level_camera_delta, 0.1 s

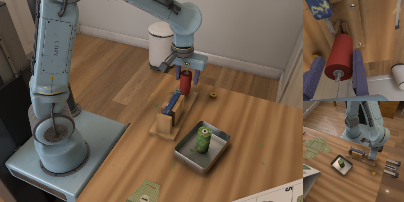R 86 514 684, -1 100 -1, -91 0 41, 48. Camera 1419, -1 67 74, 100 1 0

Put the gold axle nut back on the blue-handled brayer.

R501464500500499500501
